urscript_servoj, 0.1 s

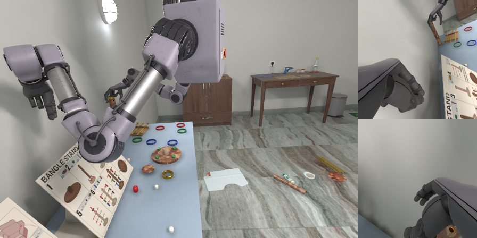R joints 23 13 100 39 -72 -13, 618 -247 1055, 21 28 -94, 89 34 30, 58, tips 15 10 125, 24 83 126, 5 84 125, -11 40 66, -27 38 59. L joints 25 36 125 64 -104 -9, 479 300 1172, 0 0 -100, -70 71 0, 0, tips 13 -39 124, 20 -48 125, 5 -49 125, -12 -41 61, -27 -39 55. Torso joints 564. Base. Camera -151 804 1380, 29 -89 -36, -96 -28 -7
servoj([0.3937, 0.2269, 1.7387, 0.6822, -1.2542, -0.2245]) # right
rq_move(100) # right
set_thumb([0.015, 0.010, 0.125]) # right
set_index([0.024, 0.083, 0.126]) # right
set_middle([0.005, 0.084, 0.125]) # right
set_ring([-0.011, 0.040, 0.066]) # right
set_little([-0.027, 0.038, 0.059]) # right
servoj([0.4370, 0.6288, 2.1839, 1.1243, -1.8116, -0.1534]) # left
rq_move(255) # left
set_thumb([0.013, -0.039, 0.124]) # left
set_index([0.020, -0.048, 0.125]) # left
set_middle([0.005, -0.049, 0.125]) # left
set_ring([-0.012, -0.041, 0.061]) # left
set_little([-0.027, -0.039, 0.055]) # left
set_torso([0.564])
set_base([0.000, 0.000, 0.0000])

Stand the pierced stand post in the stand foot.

servoj([0.4399, 0.2895, 1.7244, 0.7774, -1.3309, -0.3625]) # right
rq_move(98) # right
set_thumb([0.015, 0.011, 0.125]) # right
set_index([0.024, 0.082, 0.126]) # right
set_middle([0.005, 0.082, 0.125]) # right
set_ring([-0.011, 0.039, 0.066]) # right
set_little([-0.027, 0.038, 0.060]) # right
set_thumb([0.014, -0.043, 0.123]) # left
set_index([0.020, -0.051, 0.125]) # left
set_middle([0.005, -0.049, 0.124]) # left
set_ring([-0.011, -0.041, 0.061]) # left
set_little([-0.027, -0.038, 0.055]) # left
set_base([0.000, 0.000, -0.0001])
